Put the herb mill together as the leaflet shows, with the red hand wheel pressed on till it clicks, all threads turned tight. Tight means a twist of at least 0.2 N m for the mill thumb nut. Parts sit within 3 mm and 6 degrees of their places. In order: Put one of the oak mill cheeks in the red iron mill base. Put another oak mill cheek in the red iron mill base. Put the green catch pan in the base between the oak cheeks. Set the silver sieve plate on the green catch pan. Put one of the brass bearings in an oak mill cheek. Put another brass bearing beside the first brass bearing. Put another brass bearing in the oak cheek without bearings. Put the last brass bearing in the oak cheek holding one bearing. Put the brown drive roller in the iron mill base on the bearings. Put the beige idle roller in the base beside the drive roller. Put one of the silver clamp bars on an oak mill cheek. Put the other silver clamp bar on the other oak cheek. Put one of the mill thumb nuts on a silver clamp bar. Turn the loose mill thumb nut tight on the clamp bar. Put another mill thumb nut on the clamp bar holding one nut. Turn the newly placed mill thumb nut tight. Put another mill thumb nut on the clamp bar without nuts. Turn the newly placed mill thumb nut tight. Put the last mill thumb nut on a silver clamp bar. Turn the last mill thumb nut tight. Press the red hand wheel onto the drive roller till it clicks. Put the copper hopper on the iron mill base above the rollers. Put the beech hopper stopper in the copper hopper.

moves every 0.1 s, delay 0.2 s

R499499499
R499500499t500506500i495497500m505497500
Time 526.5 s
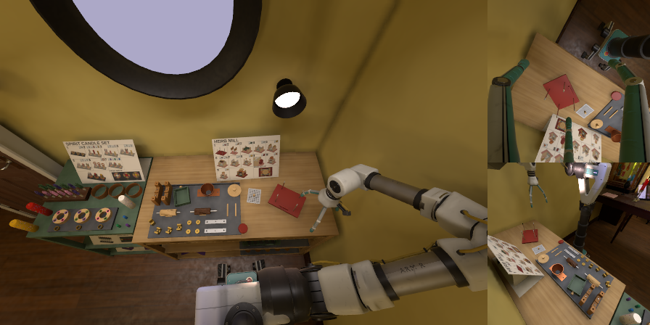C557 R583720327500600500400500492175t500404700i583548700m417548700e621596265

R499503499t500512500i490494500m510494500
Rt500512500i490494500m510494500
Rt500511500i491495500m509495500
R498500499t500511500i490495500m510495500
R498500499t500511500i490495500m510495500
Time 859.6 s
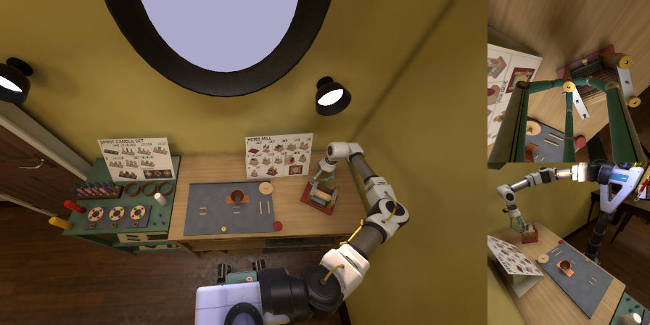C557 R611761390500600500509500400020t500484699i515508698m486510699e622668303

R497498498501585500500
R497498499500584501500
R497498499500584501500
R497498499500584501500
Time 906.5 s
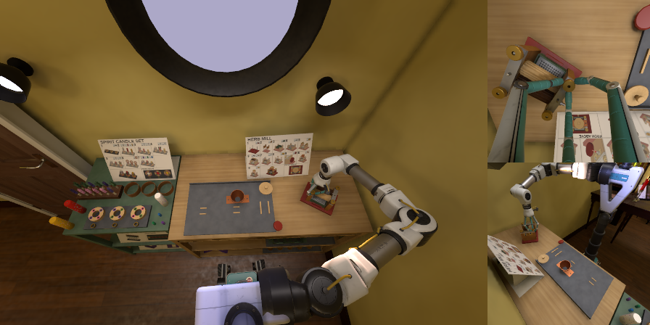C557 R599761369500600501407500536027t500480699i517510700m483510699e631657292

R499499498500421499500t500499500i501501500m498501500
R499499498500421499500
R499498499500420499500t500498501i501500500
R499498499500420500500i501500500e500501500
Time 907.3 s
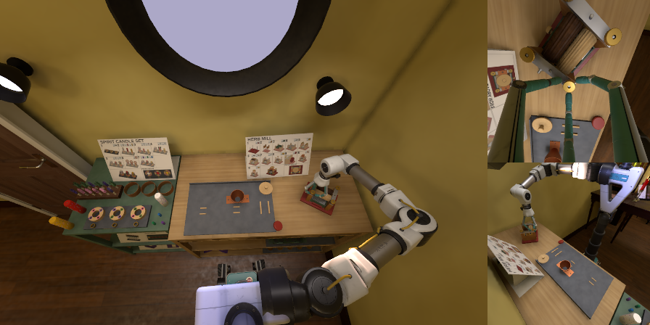C557 R599761369500600500474500403034t500477699i520512700m480511700e631657292

R498498499501420500500
R499499499501421499500
R499499499500421499500
R499499499500421499500
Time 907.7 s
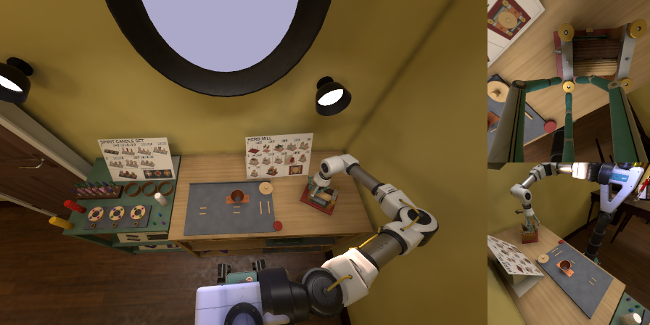C557 R599761369500600501555501417034t500477699i520512700m480511700e631656292

R498498499500421500500
R498498498500421500500e500501500
R499498498500420500500
R499498499500420500500
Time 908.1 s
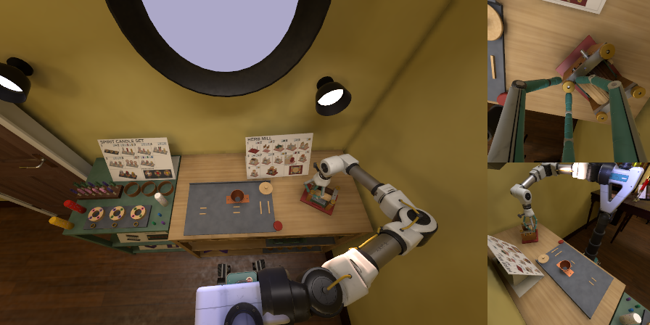C557 R599761369500600501599500485034t500477699i520512700m480511700e631657292

R499499499500420499500
R499499499500421499500e500500500
R499499499500421499500
R499498498500421500500
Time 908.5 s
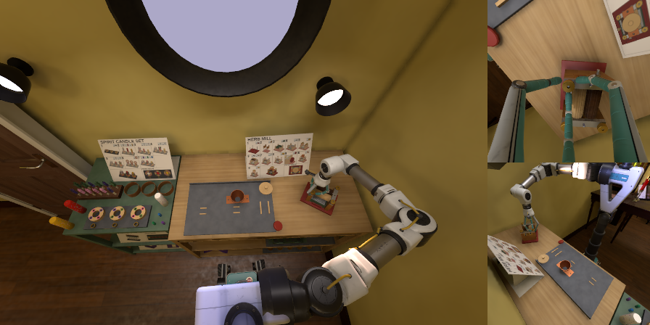C557 R599761369500600501577500564034t500477699i520512700m480511700e631658292

R499498499500424500500
R499498499500444500500
R499499499500467500500
R499499498
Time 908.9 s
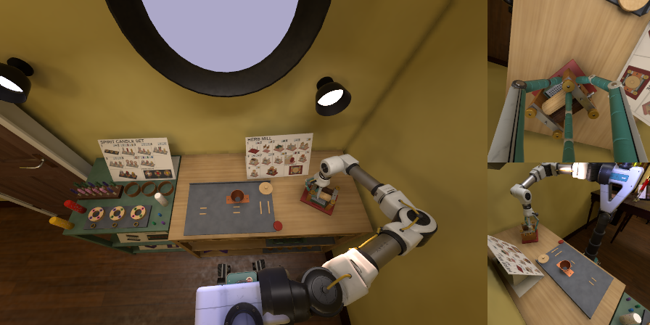C557 R599761369500600501506499600034t500477699i520512700m480511700e631658291

R499499498500495500500
hold
hold
hold
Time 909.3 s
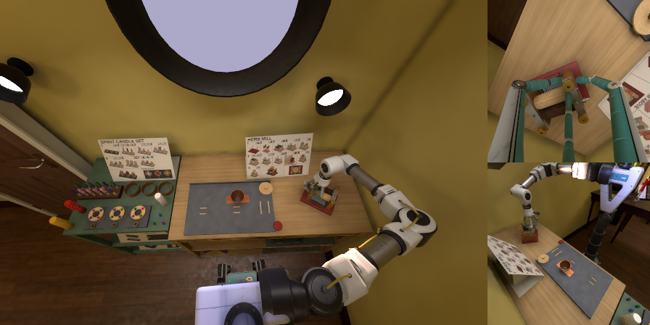C557 R599762369500600500486500599034t500477699i520512700m480511700e631658291

R498498499500501500500t500503500i497499500m502499500
R498498499500503500500t500505500i495498500m504497500
R498498499500508500500t500505500i495497500
R499498499500516500500t500505500i496497500m504498500e500496501
R499498499500535500500t500506498i493496497m507496497
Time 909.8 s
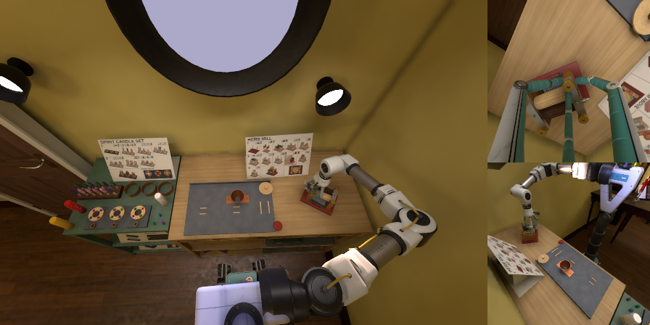C557 R599762369500600500487500599027t500480699i517510700m483510700e631658291

R499498499500556500500t500515494i481489492m519489492
R498498499500572500500t500524490i470484485m529482486
R498498499500580500500t500522492i471485487m527483488
R499497499500583500500t500524491i469483485m530481485
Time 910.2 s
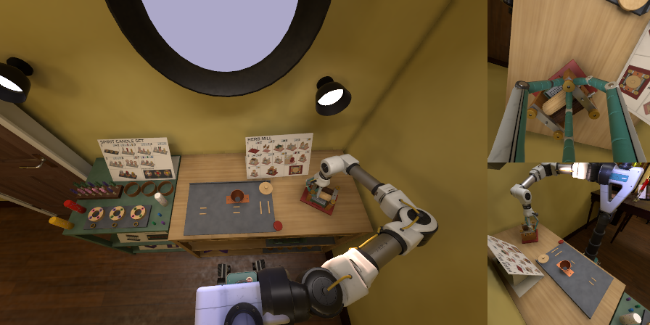C557 R599761369500600500525500597021t500483698i515508699m486509699e631657292

R499497499500584500500i468482485m531480485e500499500
R499497499500584500500m531480484
R499497499500584500500t500524490
R498498499500584500500i468483484
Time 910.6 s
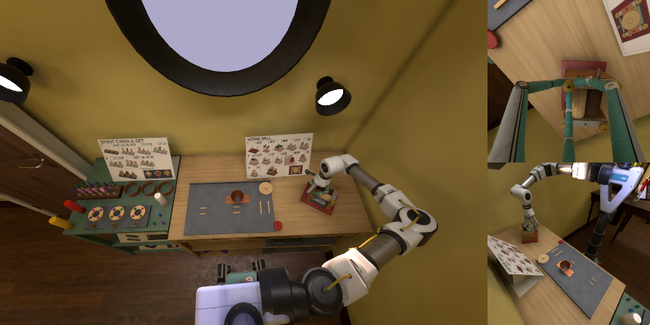C557 R598761369500600500590500543020t500484698i514508699m486509699e631657291

R498497499500585500500
R499497499500585500500e500498501
R499497499500585500500
R499497499501584500500
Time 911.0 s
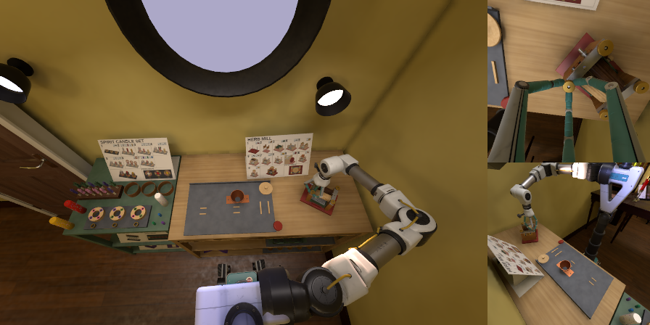C557 R598762369500600500590500457020t500484698i514508698m486509699e631658292

R498497499501584500500
R498497499501584500500
R498497499500585500500
R498497499500585501500e500501500
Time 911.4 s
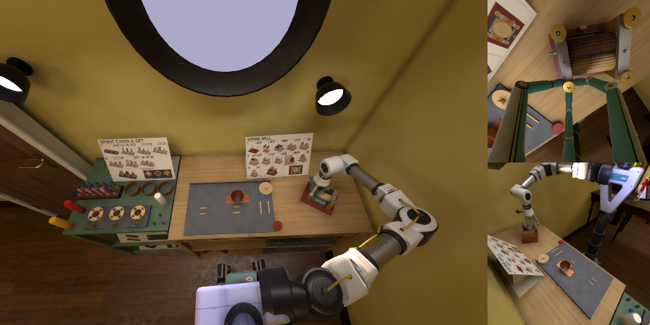C557 R598761369500600500523500403020t500484698i514509698m486509699e631656292

R498498499500585501500
R498497499500585501500
R498498499500584500500e500500500
R498497499500584500500
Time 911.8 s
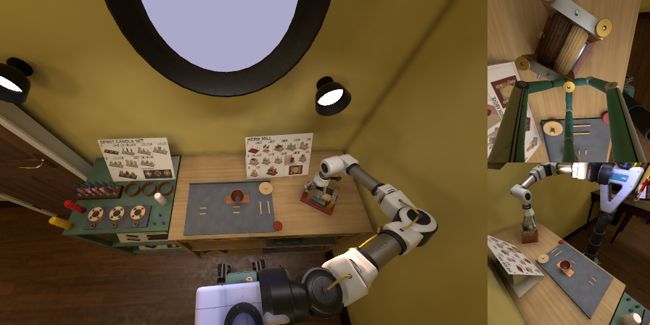C557 R598762369500600500439500421020t500484698i514508698m486509698e631657291

R498497499500584500500
R498497499500585500500e500500500
R498498499500585500500t500524491i467483484m530479484
R498498499500585500500
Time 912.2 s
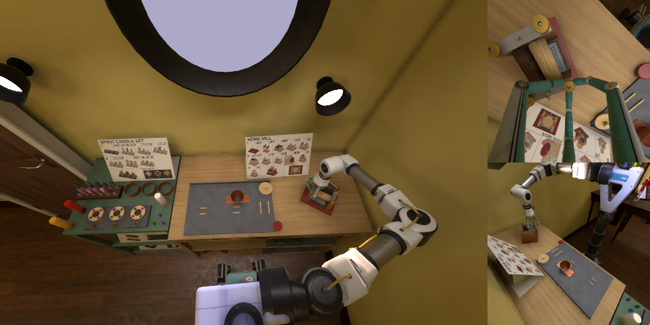C557 R598762369500600500400500498020t500484698i514508698m486509698e631657292

R499498499500580500500e500497501
R499497499500560500500
hold
hold
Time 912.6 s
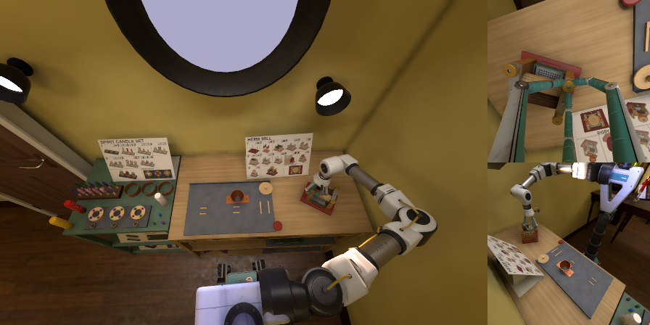C557 R598762369500600500434500575020t500484698i514508698m485508698e631657292

hold
hold
hold
R499497499500498500500t500518494i475487489m524485489
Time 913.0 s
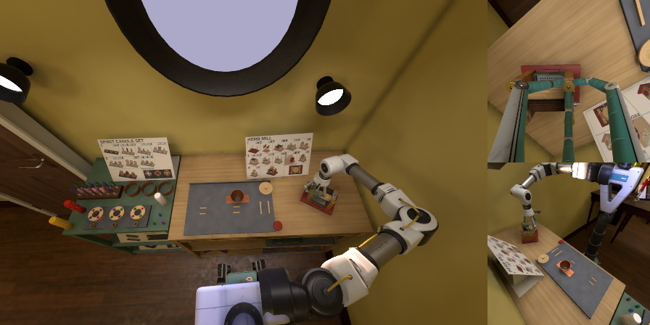C557 R598761369500600500452500587020t500484698i514508698m485508698e631656292

R499497499500492500500t500506498i491495497m508495497
R499498499500472500500t500499500i501500500m499500500
R499498499500451500500t500499500i501501500m499501500
R499498499501433500500t500499500i502501500m499501500
R499498499501424500500t500499500i502501500m499502500
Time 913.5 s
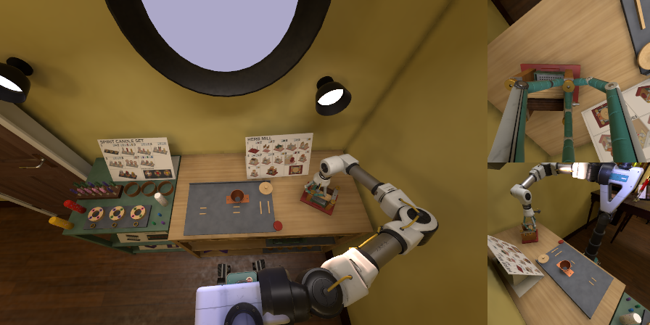C557 R598761369500600500445500583022t500482698i514509699m484508699e631656292

R499499499500420499500t500499500m499502500
R499499498500419499500m499501500e500500500
R499499498500418499500
R499499498500419499500t500501500
